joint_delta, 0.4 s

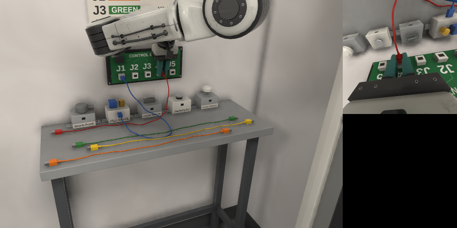R joints -41 75 83 91 -62 -85 -47, 890 -55 1038, 29 0 -96, 1 100 0, 17. Torso joints 533. Base. Camera -176 353 1371, 84 -36 -42, -38 -92 2

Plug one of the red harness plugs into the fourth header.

R502502501500496493499511 B500500500
